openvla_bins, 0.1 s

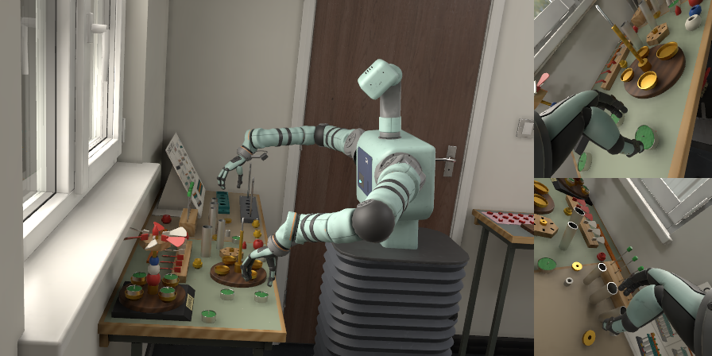R -135 29 2081, -9 97 24, -88 4 -48, 51, tips 13 8 105, 20 71 106, 6 71 105. L -22 280 1532, -9 97 23, 90 18 -40, 52, tips 13 -7 105, 20 -71 105, 5 -72 105. Base. Camera 689, 9 -97 -23

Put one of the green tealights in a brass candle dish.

128 128 128 128 128 128 162 128 128 128 128 128 128 128 128 128 130 130 127 128 128 128 164 128 128 128 128 128 128 128 128 128 128 128 128
